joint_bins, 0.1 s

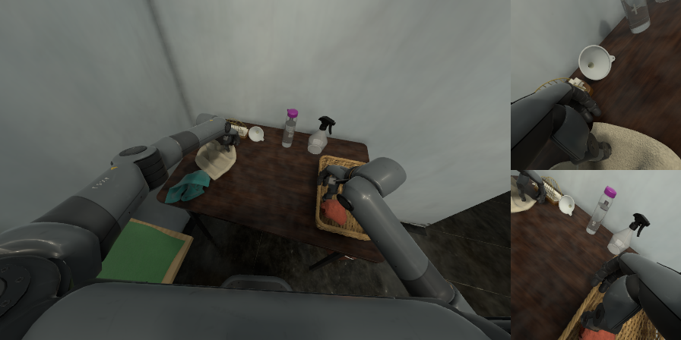R joints -8 39 -16 140 22 -86 43, 433 -216 855, -9 14 -99, 99 -5 -10, 43, tips 17 17 124, 26 77 125, 6 76 125, -15 77 121. L joints 62 26 -67 40 82 -38 -10, 748 155 731, -4 0 -100, -86 51 4, 45, tips 17 -15 124, 26 -78 125, 6 -77 124, -15 -78 121. Torso joints 610. Base. Head 3 53. Camera 122 4 1357, 61 3 -80, 5 -100 0

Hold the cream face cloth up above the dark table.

128 128 128 128 128 128 128 115 128 128 128 128 128 128 128 128 128 128 128 128 128 129 127 130 127 127 130 93 128 124 128 128 130 128 128 129 127 128 128 128 128 128 128 128 128 128
